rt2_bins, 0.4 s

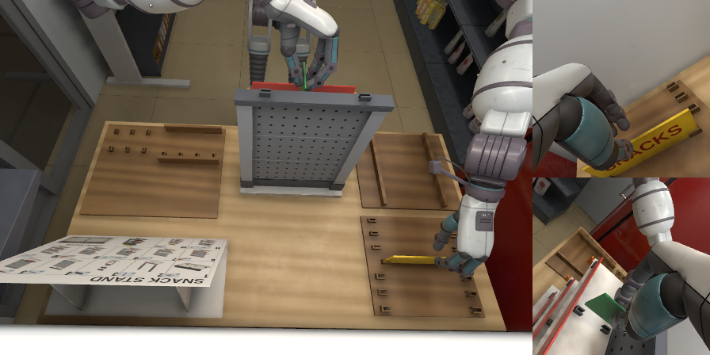R 630 10 1219, 27 5 -96, -2 100 5, 0, tips 22 48 153, 30 67 155, 6 67 154. L 919 364 973, 12 1 -99, -99 1 -12, 14, tips 21 -40 153, 29 -75 155, 6 -75 154. Base. Camera 1081 -80 1639, -46 3 -89, -1 100 4

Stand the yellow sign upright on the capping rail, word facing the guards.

0 134 135 111 128 128 128 254 128 128 128 128 128 128 128 128 128 128 128 122 128 128 128 224 128 128 128 128 128 128 128 128 128 128 128 128
